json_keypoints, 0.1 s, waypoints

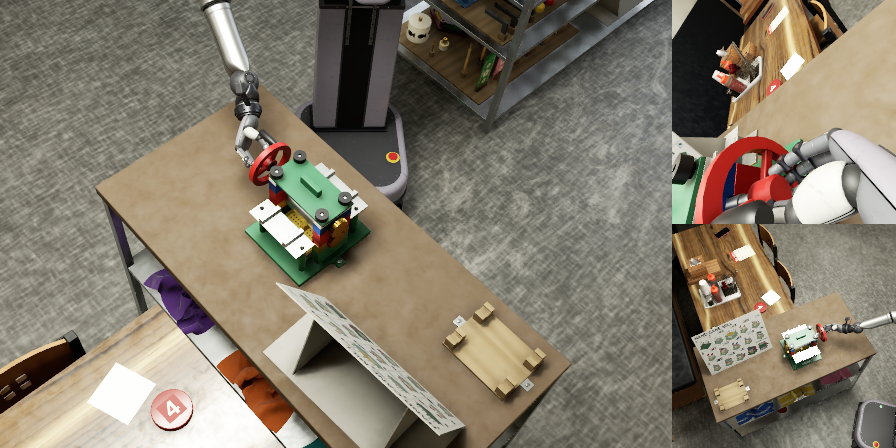R 637 -299 137, 78 63 -1, 50 -63 -60, 23, tips 9 21 106, 18 55 106, 1 58 107, -11 51 102. Base. Camera 1795 -279 1646, -54 8 -84, 5 100 6
{"arm": {"points": [543.2, -374.4, 137.6, 625.8, -285.5, 149.7, 647.2, -312.3, 124.1], "thumb": [9.3, 21.0, 105.7], "index": [18.2, 55.0, 106.1], "middle": [1.1, 57.7, 107.3], "ring": [-10.6, 51.4, 102.1]}, "base": [0.0, 0.0, 0.000]}

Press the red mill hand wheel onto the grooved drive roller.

{"arm": {"points": [545.8, -367.0, 138.7, 634.1, -285.0, 147.3, 647.8, -302.7, 130.7], "thumb": [12.4, 48.6, 96.9], "index": [17.0, 42.4, 102.2], "middle": [3.5, 44.3, 102.5], "ring": [-10.5, 50.9, 102.0]}, "base": [-0.1, 0.1, -0.001]}
